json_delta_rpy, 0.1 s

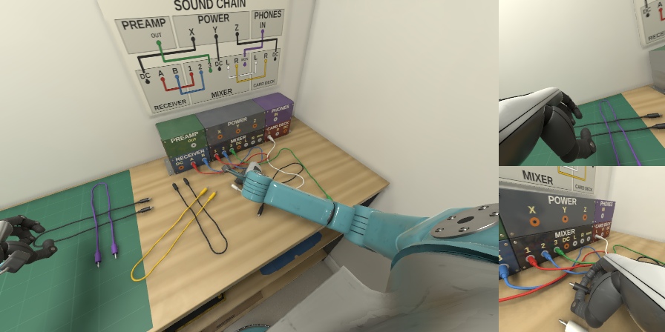R 560 -248 -3, 56 27 -79, 43 -90 0, 0, tips 18 36 105, 19 56 106, 7 43 70. L 525 242 119, 38 -28 -88, -90 -32 -29, 12, tips 17 -28 107, 17 -66 108, 6 -44 74. Base. Head -31 45. Camera 151 -42 512, 61 -36 -71, -52 -86 0

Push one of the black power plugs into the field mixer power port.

{"right": {"position": {"x": -0.4, "y": 0.1, "z": 5.7}, "thumb": {"thumb_x": -0.2, "thumb_y": -0.9, "thumb_z": 1.0}, "index": {"index_x": -0.1, "index_y": 0.2, "index_z": 1.0}}}
